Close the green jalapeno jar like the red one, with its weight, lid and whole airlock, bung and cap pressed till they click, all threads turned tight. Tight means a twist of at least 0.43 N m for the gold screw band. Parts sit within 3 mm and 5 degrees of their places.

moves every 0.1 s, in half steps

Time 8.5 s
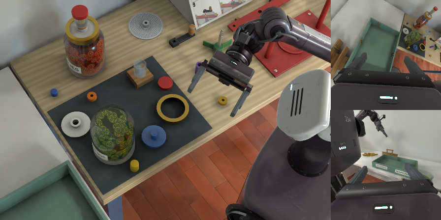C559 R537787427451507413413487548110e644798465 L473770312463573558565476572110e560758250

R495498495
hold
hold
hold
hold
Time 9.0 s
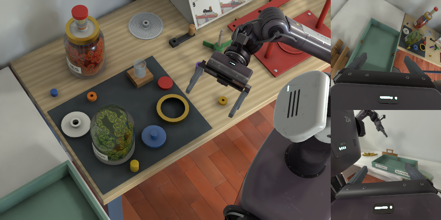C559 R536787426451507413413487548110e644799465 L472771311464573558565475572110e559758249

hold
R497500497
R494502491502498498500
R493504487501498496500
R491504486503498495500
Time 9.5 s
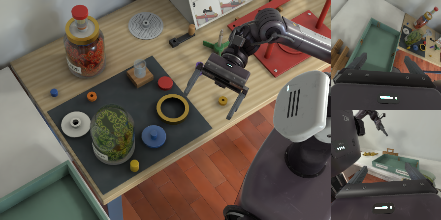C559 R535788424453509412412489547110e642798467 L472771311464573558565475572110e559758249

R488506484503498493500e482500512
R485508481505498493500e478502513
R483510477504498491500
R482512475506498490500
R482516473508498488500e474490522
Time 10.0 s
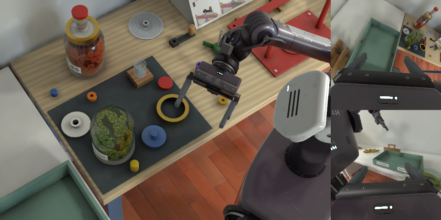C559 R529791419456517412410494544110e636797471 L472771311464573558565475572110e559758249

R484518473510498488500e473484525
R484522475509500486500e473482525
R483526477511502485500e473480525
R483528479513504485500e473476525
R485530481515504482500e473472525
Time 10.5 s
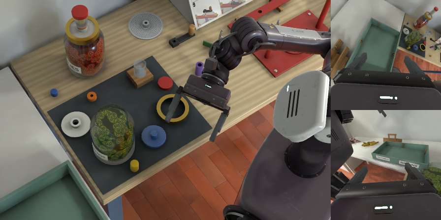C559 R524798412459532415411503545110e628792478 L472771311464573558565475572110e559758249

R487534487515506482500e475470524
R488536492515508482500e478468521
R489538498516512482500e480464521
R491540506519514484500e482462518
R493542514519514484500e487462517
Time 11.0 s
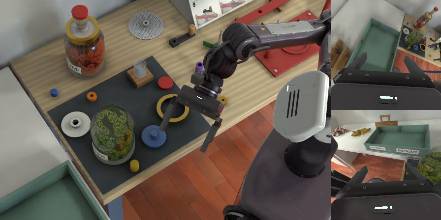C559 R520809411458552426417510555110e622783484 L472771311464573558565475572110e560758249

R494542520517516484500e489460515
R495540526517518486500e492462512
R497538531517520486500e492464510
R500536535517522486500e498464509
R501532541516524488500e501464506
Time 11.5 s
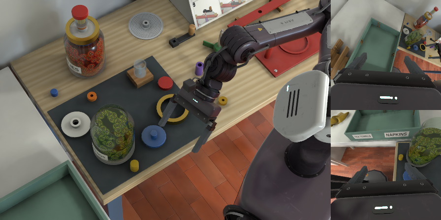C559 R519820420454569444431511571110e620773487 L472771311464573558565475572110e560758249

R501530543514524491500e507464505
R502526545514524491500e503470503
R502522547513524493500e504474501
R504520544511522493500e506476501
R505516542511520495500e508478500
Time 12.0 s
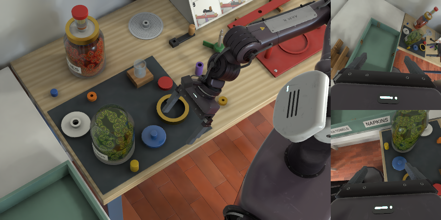C559 R519827432449578464449506586110e622764488 L472771311464573558565475572110e559758249

R507514539509520496500e506482499
R506512536507518496500e506482501
R505508534506516499500e505484497
R505506530506516499500e506488501
R507506523506512499500e504492499
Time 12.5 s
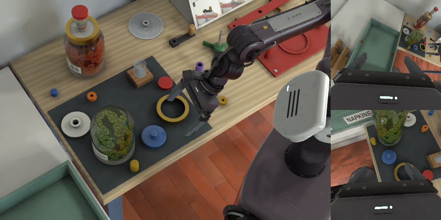C559 R520830442446581478464501593110e624760487 L472771311464573558565475572110e559758249

R506504517504510499500e504494499
R503502512502508500500e500496500
R504500507e500496500
hold
hold
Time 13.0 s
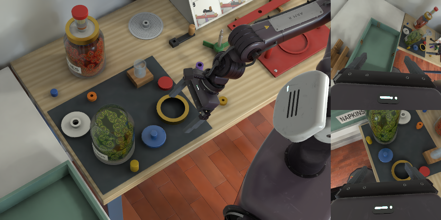C559 R520831444446582481468500595110e625759487 L472771311464573558565475572110e559758249

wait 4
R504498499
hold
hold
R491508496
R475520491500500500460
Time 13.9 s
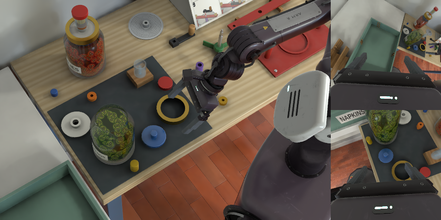C559 R520831444446582481468500595110e624759487 L472771311464573558565475572110e559758249

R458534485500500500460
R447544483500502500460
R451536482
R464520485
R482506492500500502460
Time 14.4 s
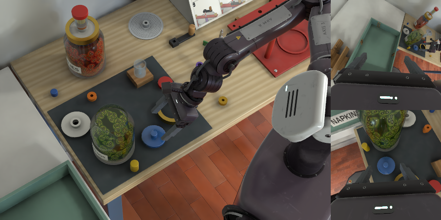C559 R506841440446582482468500595074e606761490 L472771311464573558565475572110e559758249

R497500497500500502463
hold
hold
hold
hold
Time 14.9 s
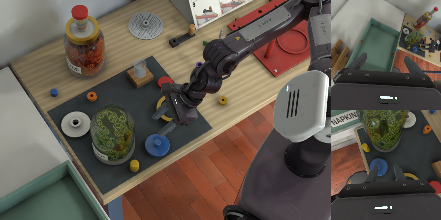C559 R506841439445582482468500595044e605761490 L472771311464573558565475572110e560758249

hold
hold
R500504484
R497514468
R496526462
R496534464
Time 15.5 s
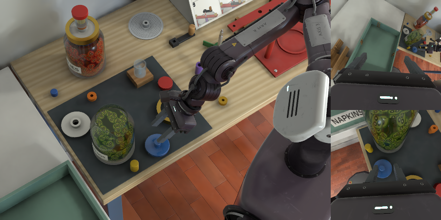C559 R505844434445582482468500595044e600763490 L472771311464573558565475572110e560758249

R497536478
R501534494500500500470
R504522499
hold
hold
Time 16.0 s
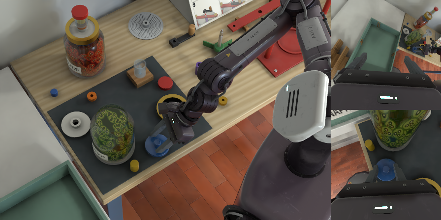C559 R505851431446582482468500595044e597767489 L472771311464573558565475572110e560758249

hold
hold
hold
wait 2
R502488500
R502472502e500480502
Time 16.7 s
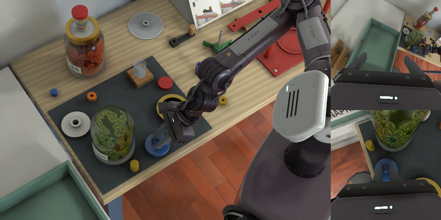C559 R505850431446582482468500595019e597767489 L472771311464573558565475572110e560758249

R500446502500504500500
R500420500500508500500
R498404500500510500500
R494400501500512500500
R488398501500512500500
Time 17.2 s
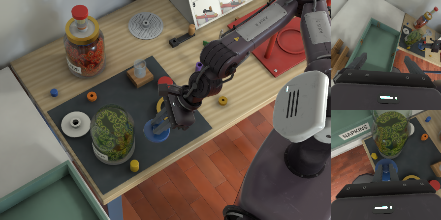C559 R504829431444582486476500597019e597757490 L472771311464573558565475572110e560758249

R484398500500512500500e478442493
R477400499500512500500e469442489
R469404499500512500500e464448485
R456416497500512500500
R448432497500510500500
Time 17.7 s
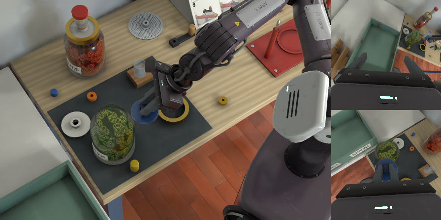C559 R494801431444582493488500599019e589742486 L472771311464573558565475572110e560758249

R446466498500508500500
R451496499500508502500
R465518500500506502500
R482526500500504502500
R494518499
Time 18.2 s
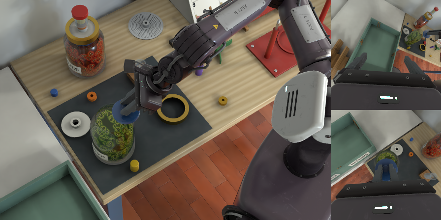C559 R483803430443582496494500600019e578741483 L472771311464573558565475572110e560758249

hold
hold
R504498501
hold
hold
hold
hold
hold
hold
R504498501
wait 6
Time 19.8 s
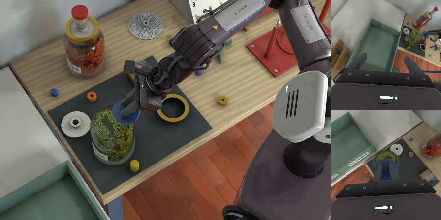C559 R483803431443582496494500600019e577741483 L472771311464573558565475572110e560758250

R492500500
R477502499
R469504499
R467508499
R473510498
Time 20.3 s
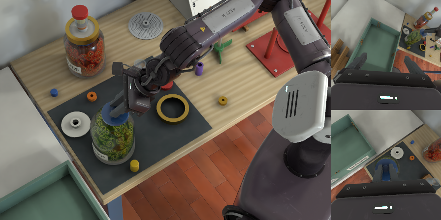C559 R475805430443582496494500600019e572742481 L472771311464573558565475572110e560758249

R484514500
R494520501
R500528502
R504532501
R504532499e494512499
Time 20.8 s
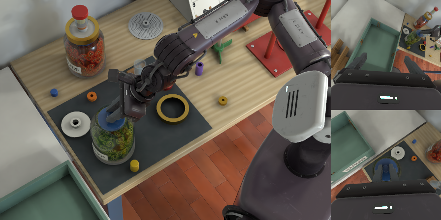C559 R474812430443582496494500600019e570746480 L472771311464573558565475572110e560758250

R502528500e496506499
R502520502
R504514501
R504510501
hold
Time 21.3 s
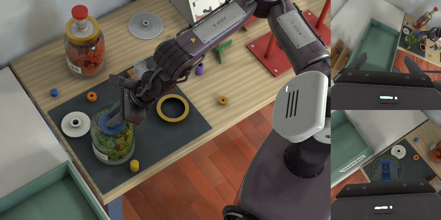C559 R474817430443582496494500600019e569747480 L472771311464573558565475572110e560758250

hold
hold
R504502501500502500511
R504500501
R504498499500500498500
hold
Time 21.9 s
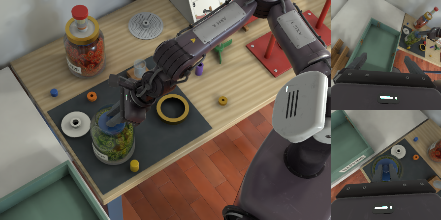C559 R474817430443582497494500600019e569747480 L472771311464573558565475572110e560758249

hold
R502498502
hold
hold
R506486501
R511472502
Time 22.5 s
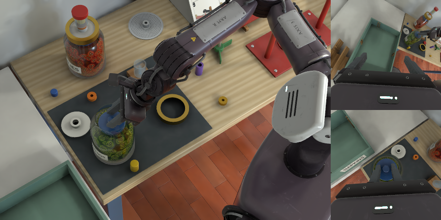C559 R474815430443582497494500600030e569747480 L472771311464573558565475572110e560758250

R515462501
R513458501500498502500
R502460508500492502500
R487466515500486502524
R465470528499478504500
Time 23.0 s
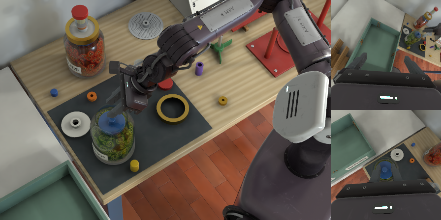C559 R473805432442581492486500599030e573743481 L472771311464573558565475572110e560758250

R447474538497470507500
R440490544497466507500
R440506544499464506500
R443526539497464507500
R451544536497466507500
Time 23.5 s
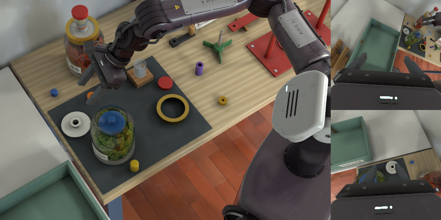C559 R456807444444578471455501589054e570747481 L472771311464573558565475572110e560758250

R461560529497466507500
R472568521497466507500
R479574515495464507500
R484576512495464505500
R492580508497466505500
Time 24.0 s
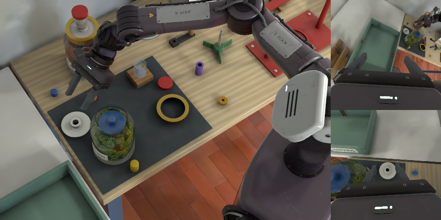C559 R448828449454574450427501569054e558757474 L472771311464573558565475572110e560758250

R495576503497468505500
R498562502497474505500
R500546502497480503500
R504528501498488500500
R504512499498494502500
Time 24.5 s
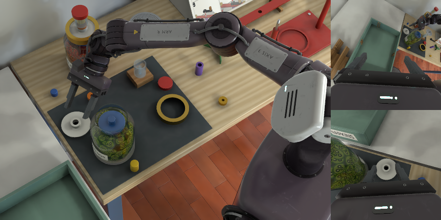C559 R447841449463571440415500553054e547766464 L472771311464573558565475572110e560758250

R504504501
R504502501500500500500
hold
hold
hold
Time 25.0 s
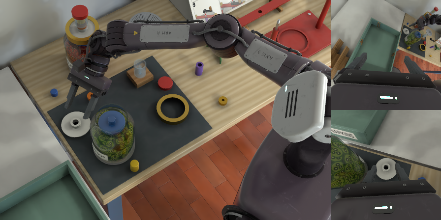C559 R448842449463571440415500552054e546767463 L472771311464573558565475572110e560758250

hold
R501506494
R497516486
R494528481
R492532483
R497530488
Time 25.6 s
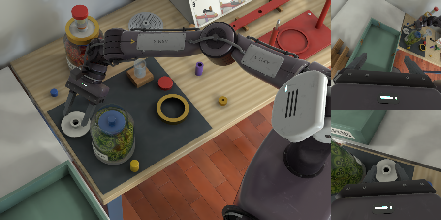C559 R446848446463571440415500552054e544771459 L472771311464573558565475572110e560758250

R502522498500500500470
R504512501
R504504499
hold
hold
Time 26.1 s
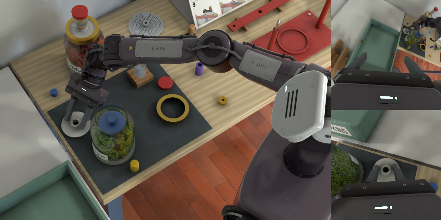C559 R445852445463571440415500552041e542774456 L472771311464573558565475572110e560758250

hold
hold
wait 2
R504486501
R504472501
R506450507500502502500
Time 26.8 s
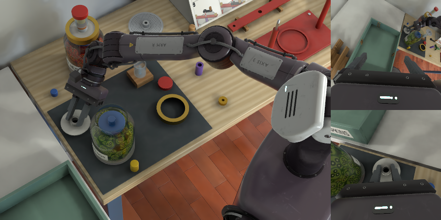C559 R445848445463571440415500552027e543772458 L472771311464573558565475572110e560758250

R509430512500506500500
R514414515500508500500
R516406517500510500500
R522402518500510500500
R531404518500510500500
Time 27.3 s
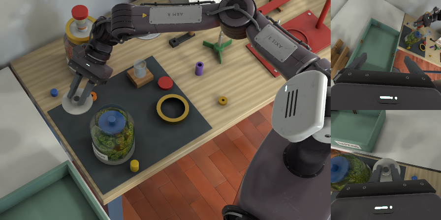C559 R449823450458571444420500560027e553757471 L472771311464573558565475572110e560758250

R540410516500510500500
R550416511498510500500
R564428504498508500500
R578442493500508500500
R585464477500510500500
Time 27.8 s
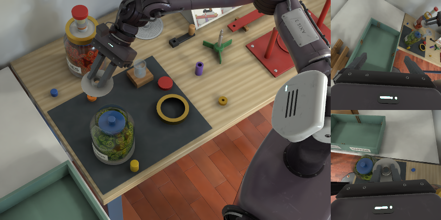C559 R466804451452571448426499568027e574747483 L472771311464573558565475572110e560758250

R585482461500510500500
R574496447500508498500
R556502440498506498500
R536506449498506500500
R519502467500504500500
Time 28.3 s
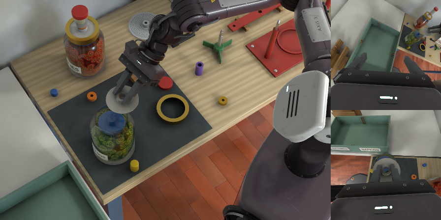C559 R481804438448571452432500573027e591750488 L472771311464573558565475572110e560758249

R509500484
R505498495
R503498497
hold
hold
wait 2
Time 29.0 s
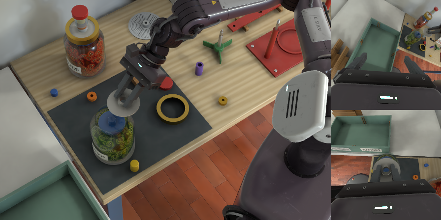C559 R481804436448571452432500573027e591750488 L472771311464573558565475572110e560758250

R494500491
R484502481
R476504475
R472508474
R476512477
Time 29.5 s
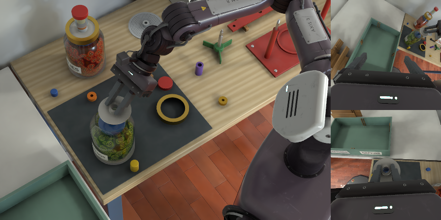C559 R476805431449571452432500573027e584750487 L472771311464573558565475572110e560758250

R486512483
R496510493
R502510500
R504510501
R504510499
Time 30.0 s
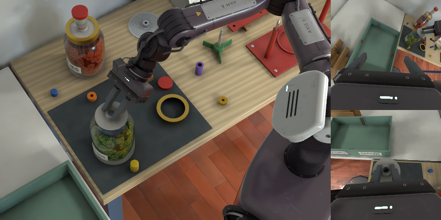C559 R474809429448571452432500573027e581751486 L472771311464573558565475572110e560758250

R502510500
R502510500
R502506502
hold
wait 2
R504500501500500500515
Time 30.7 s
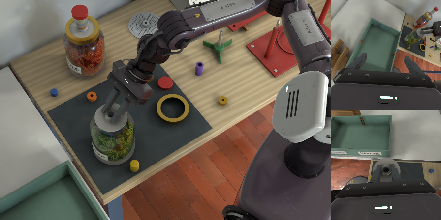C559 R473810429448571452432500573027e581752486 L472771311464573558565475572110e560758250

Re500492500
hold
hold
hold
R502496500
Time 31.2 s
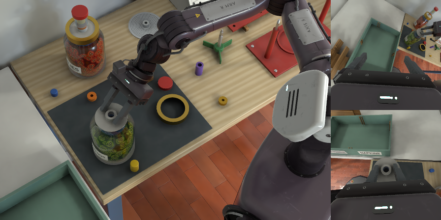C559 R474811429449571452432500573042e581751486 L472771311464573558565475572110e560758250

hold
hold
hold
R505486505
R510474508
R514472509502498500500
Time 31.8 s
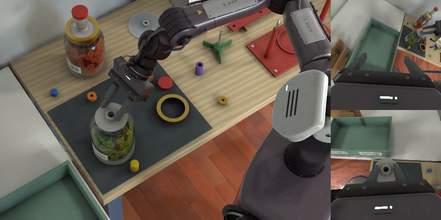C559 R475807430449571452432500573042e582750486 L472771311464573558565475572110e560758250

R519480510503496497540
R529492518507488492540
R543508527510480490540
R550520532513476487540
R555526535517474486540
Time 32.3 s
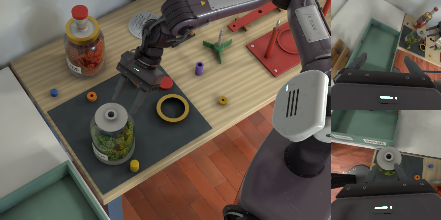C559 R484808436463580452421500561056e585746486 L472771311464573558565475572110e560758250

R555528535520472487540
R554530533520472487540
R552534533520472487532
R551534536520472489500
R549536536521472491500
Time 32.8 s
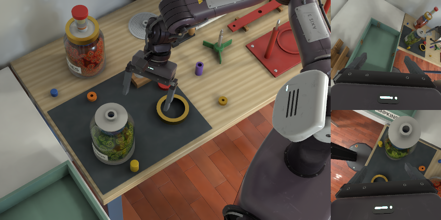C559 R498817446484591461407500537110e584740485 L472771311464573558565475572110e560758250

R549538534521472493500
R546540533521472493500
R546542533523472493500e490484492
R542544532524474497500e492486492
R539546530522474497500
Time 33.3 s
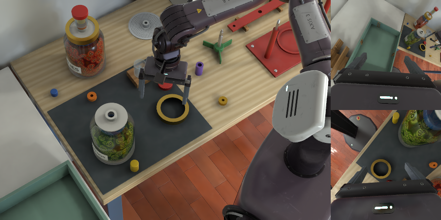C559 R510830455497598479401500512110e582737483 L472771311464573558565475572110e560758250

R537548529522472497500
R532550526522472499500
R526548523521476502500
R520544518519478502500
R512532510513484501500
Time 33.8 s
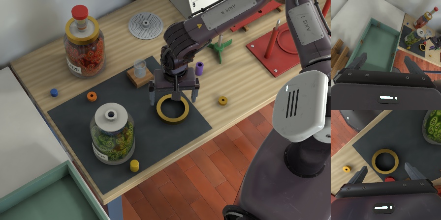C559 R517843461500600498401500488110e580738483 L472771311464573558565475572110e560758250

R507518505506492501500
R505508503504496501500
hold
hold
hold
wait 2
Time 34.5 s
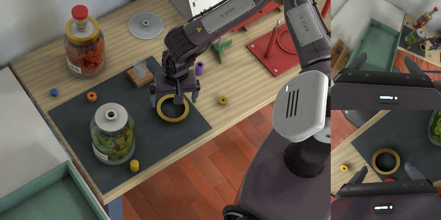C559 R517844462500600500401500485110e579738482 L472771311464573558565475572110e560758250

R502510500
R502524498
R502534498
R504538499
R504534499
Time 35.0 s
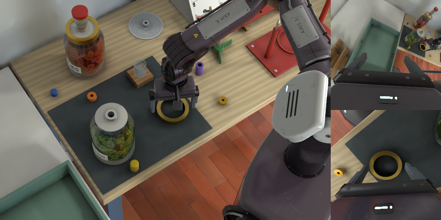C559 R517852461500600500401500485110e577742483 L472771311464573558565475572110e560758250

R502524500500500500475
R502514500
hold
R502500502
hold
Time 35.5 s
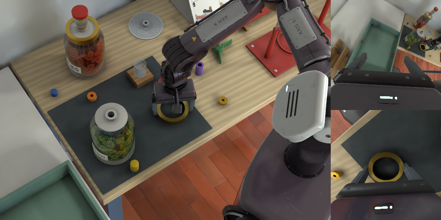C559 R517855461500600500401500485096e575744483 L472771311464573558565475572110e560758249

hold
hold
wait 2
R502486500
R502470500
R500446498500498500500
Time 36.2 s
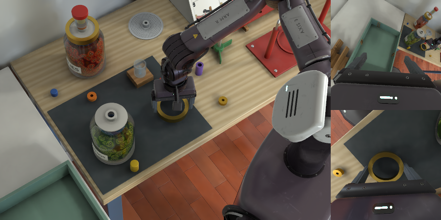C559 R517851461500600500401500485096e576742483 L472771311464573558565475572110e560758249

R497424495500494500500
R487408489500492500500e507450486
R479404480500490500500e498448480
R467406472500490500500e484454475
R458412468500492498500e473458469
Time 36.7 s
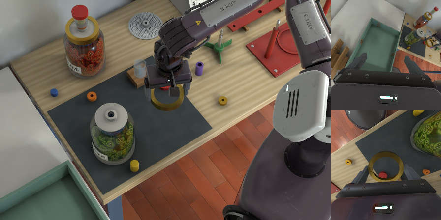C559 R511826456500600500403500477096e577730479 L472771311464573558565475572110e560758250

R451418464500492498500
R446424459500490500500
R441430456500490502500e454452443
R438438452500490500500e450454433
R433446449500492500500e444472433
